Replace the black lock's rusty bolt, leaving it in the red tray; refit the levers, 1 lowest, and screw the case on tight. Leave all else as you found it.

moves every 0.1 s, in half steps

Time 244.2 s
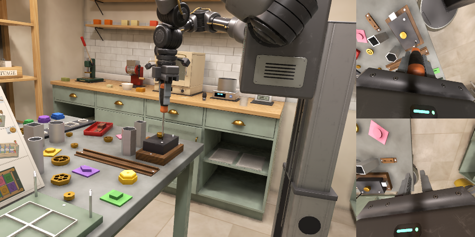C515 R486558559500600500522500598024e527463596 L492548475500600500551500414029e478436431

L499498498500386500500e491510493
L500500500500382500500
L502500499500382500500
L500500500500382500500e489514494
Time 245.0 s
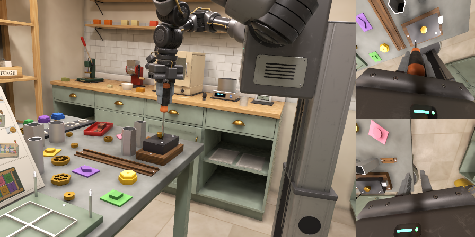C515 R486558558500600500522500598024e527463596 L492548475500600500579500561029e473442428

L500500500500380500500
L500500500500380500500e492514497
L500500500498380501500
L503500501498380501500
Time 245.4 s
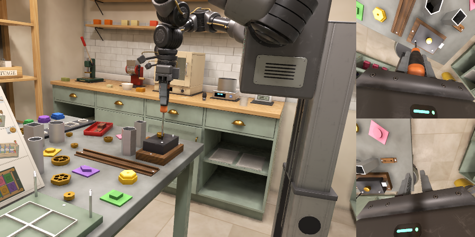C515 R486558558500600500522500598024e527463596 L492548475500600500505500600029e472445427

L503498501500382500500e492514497
L500498500500380500500
L500500500500380500500
L499500498500382500500e496514500
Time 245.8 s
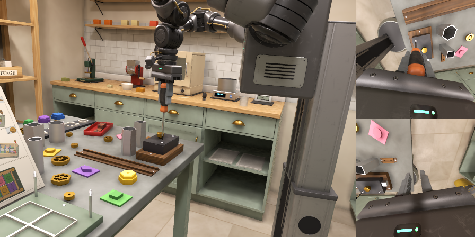C515 R486558558500600500522500598024e527463596 L492548475500600500428500569029e470448427

L500500500500382500500
L500500500500382500500
L500506500500380500500e493518499
L500510500500386500500
